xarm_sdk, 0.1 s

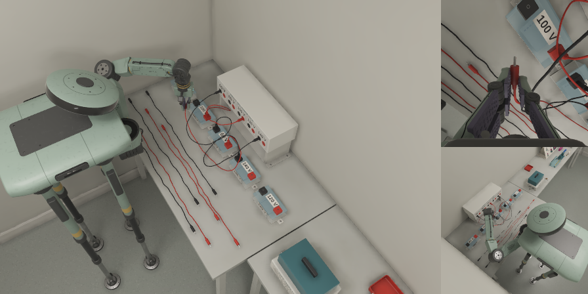R 566 104 163, 0 0 -100, 77 -64 0, 10. Base. Camera 52 -1091 1669, 29 49 -82, 86 -51 0
arm.set_servo_cartesian([565.8, 103.9, 163.3, 179.8, 0.0, 50.3])
arm.set_gripper_position(73)
base.move(0.0, 0.0, 0.0)

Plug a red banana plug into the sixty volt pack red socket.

arm.set_servo_cartesian([577.7, 79.5, 191.0, 179.9, 0.0, 37.7])
arm.set_gripper_position(3)
base.move(0.2, 0.0, 0.0)
